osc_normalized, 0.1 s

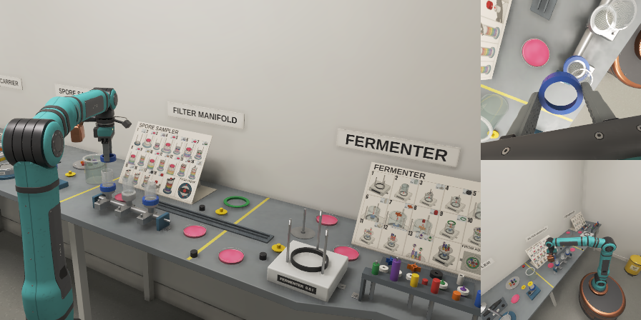R 439 447 216, 0 1 -100, -52 -85 0, 58. Base. Camera -167 -1050 745, 62 72 -33, 76 -64 3

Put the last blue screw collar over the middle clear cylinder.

[0.016, -0.140, 0.021, 0.010, -0.005, 0.273, 0.12, 0.000, 0.000, 0.000]
